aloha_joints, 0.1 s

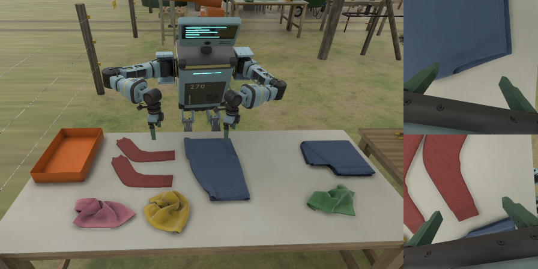R joints 125 65 -100 117 -88 86 -25, 443 -321 136, 1 0 -100, -97 24 -1, 110. L joints 110 23 -83 95 -95 96 -52, 504 74 133, 0 1 -100, -83 56 0, 110. Torso joints 410. Base. Camera 1598 -257 931, -80 13 -58, 15 99 1
[1.927, 0.399, -1.442, 1.661, -1.660, 1.673, -0.915, 1.00, 2.186, 1.141, -1.754, 2.045, -1.539, 1.498, -0.428, 1.00, 0.410, 0.000, 0.000, 0.000]

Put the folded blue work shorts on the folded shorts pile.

[1.927, 0.397, -1.442, 1.660, -1.661, 1.673, -0.914, 1.00, 2.186, 1.142, -1.754, 2.044, -1.539, 1.498, -0.430, 1.00, 0.410, 0.000, 0.018, -0.035]
